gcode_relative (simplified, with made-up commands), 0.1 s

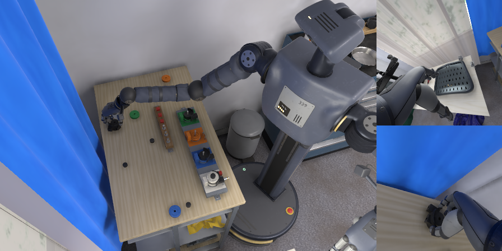R 539 -627 41, 0 0 -100, 70 -71 0, 34, tips 15 13 124, 15 80 126, 7 43 74, -10 40 66, -21 39 60. L 380 360 400, 0 0 -100, -100 0 0, 96, tips 15 12 123, 21 -106 124, 4 -106 125, -13 -107 122, -28 -104 102. Base. Camera 809 235 1199, -38 -43 -82, -75 66 0

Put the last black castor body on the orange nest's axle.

T1 G91 G1 X0.0 Y0.0 Z0.0 A0.0 B0.0 C0.0 S17.3
T1 M100 (thumb) -0.1 6.0 -1.0
T1 M100 (index) 0.6 -5.4 -1.0
T1 M100 (middle) 0.0 0.0 -1.0
T1 M100 (ring) 0.0 0.0 -1.0
T1 M100 (little) 0.0 0.0 -1.0
